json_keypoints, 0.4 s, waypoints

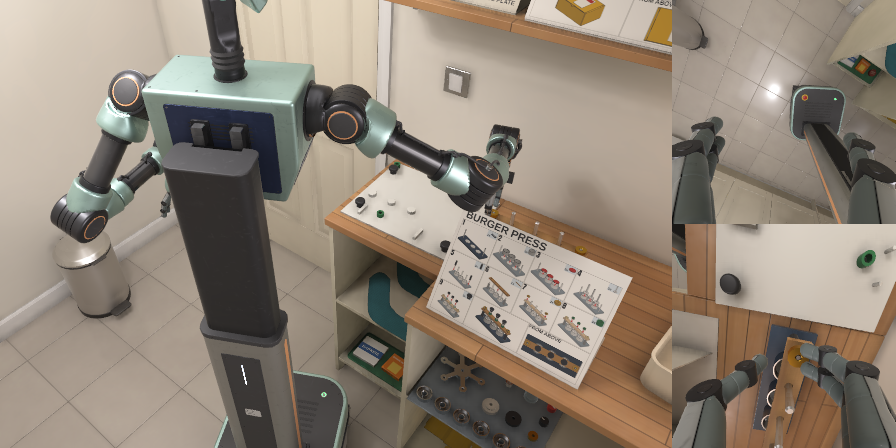R 389 -596 140, 0 0 -100, 98 -20 0, 35, tips 0 -27 146, 12 26 147, -12 26 146. L 214 281 127, 0 0 -100, 0 -100 0, 126, tips 0 75 145, 12 -74 147, -12 -74 147. Base. Camera -935 -447 1203, 73 17 -66, 21 -98 -3
{"right": {"points": [388.9, -596.5, 259.7, 362.1, -590.6, 139.6, 416.1, -601.9, 139.7], "thumb": [0.0, -26.6, 145.8], "index": [11.5, 25.6, 146.6], "middle": [-11.5, 25.7, 146.5]}, "left": {"points": [213.5, 281.3, 247.2, 213.8, 208.4, 127.2, 214.0, 354.5, 127.3], "thumb": [0.0, 75.1, 145.4], "index": [11.5, -74.1, 146.5], "middle": [-11.5, -74.1, 146.5]}, "base": [0.0, 0.0, 0.000]}

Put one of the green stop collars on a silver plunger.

{"right": {"points": [389.8, -596.0, 259.7, 363.0, -590.2, 139.7, 416.9, -601.5, 139.7], "thumb": [0.0, -25.9, 145.7], "index": [11.5, 25.7, 146.6], "middle": [-11.5, 25.8, 146.4]}, "left": {"points": [213.6, 282.0, 247.0, 214.1, 208.6, 127.2, 214.3, 354.7, 126.8]}, "base": [21.6, 12.5, 0.138]}
